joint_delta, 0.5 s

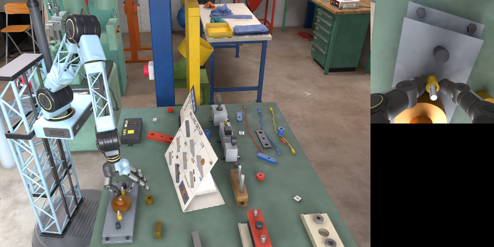R joints 23 34 -23 120 34 30 -94, 496 -364 55, 7 2 -100, 92 39 7, 17, tips 0 -21 176, 30 105 171, 0 19 179, -30 109 170. Torso joints 558. Base. Camera 958 -1433 1103, -13 84 -53, 99 14 -2

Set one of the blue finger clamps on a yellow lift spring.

R445419445552460529533515t500492500i500513491m500507500r500510492 B500500500
